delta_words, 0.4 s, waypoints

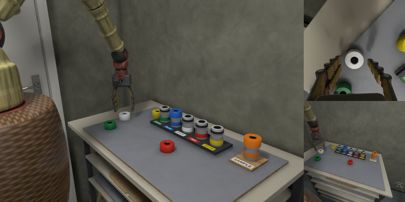R -160 438 1233, 1 100 0, 99 -1 -12, 73. Base. Camera 1360, -1 31 95, 100 3 0

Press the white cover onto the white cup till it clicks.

R down 13 near 1 tipaway 0 B500500500
